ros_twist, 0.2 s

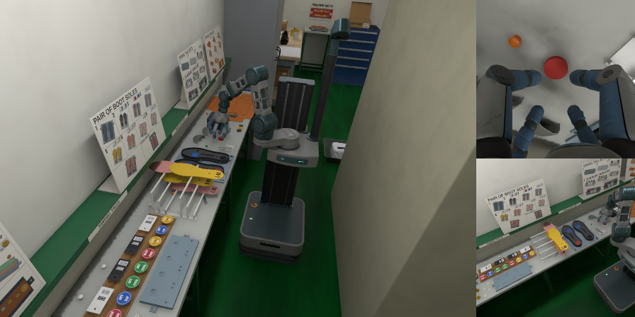R 17 -449 895, 12 -17 -98, 98 -16 14, 61, tips 0 -40 158, 41 0 158, 0 40 158, -40 0 157. Base. Camera 1645 -35 1855, -82 -13 -56, -20 98 5

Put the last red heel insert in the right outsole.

twist: {linear: {x: -0.021, y: 0.030, z: 0.009}, angular: {x: 0.24, y: 0.17, z: 0.00}}
gripper: {position: 0.037}
thumb: {thumb_x: 0.000, thumb_y: 0.066, thumb_z: -0.020}
index: {index_x: -0.094, index_y: 0.000, index_z: -0.030}
middle: {middle_x: 0.000, middle_y: -0.097, middle_z: -0.030}
ring: {ring_x: 0.083, ring_y: 0.000, ring_z: -0.023}
cmd_vel: {linear: {x: 0.000, y: 0.000}, angular: {z: 0.00}}
